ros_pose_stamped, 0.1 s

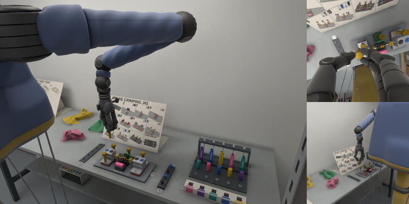R 498 -132 994, 1 1 -100, -39 -92 -1, 12, tips 0 -18 176, 15 16 178, -15 18 178. Base. Camera -277 -783 1543, 83 40 -38, 42 -91 -3
pose: {position: {x: 0.4983, y: -0.1323, z: 0.9939}, orientation: {x: -0.980, y: 0.199, z: -0.006, w: 0.004}}
gripper: {position: 0.0124}
thumb: {thumb_x: 0.0000, thumb_y: -0.0177, thumb_z: 0.1762}
index: {index_x: 0.0152, index_y: 0.0162, index_z: 0.1782}
middle: {middle_x: -0.0152, middle_y: 0.0182, middle_z: 0.1778}
base: {forward: 0.0000, left: 0.0000, turn_left: 0.000}

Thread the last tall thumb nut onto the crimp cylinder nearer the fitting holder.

pose: {position: {x: 0.4718, y: -0.1910, z: 1.0059}, orientation: {x: -0.998, y: 0.060, z: -0.004, w: 0.000}}
gripper: {position: 0.0004}
thumb: {thumb_x: 0.0000, thumb_y: -0.0043, thumb_z: 0.1705}
index: {index_x: 0.0152, index_y: 0.0058, index_z: 0.1745}
middle: {middle_x: -0.0152, middle_y: 0.0077, middle_z: 0.1742}
